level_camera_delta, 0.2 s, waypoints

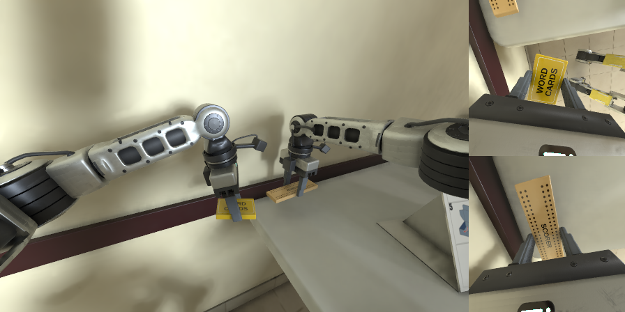R 194 329 463, 0 100 0, 44 0 -90, 50. L 5 276 316, 24 97 0, 0 0 -100, 58. Base. Camera 412, 0 42 91, 100 0 0

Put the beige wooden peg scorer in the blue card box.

R509477479500509500498 L500500500500500500498 B500500500
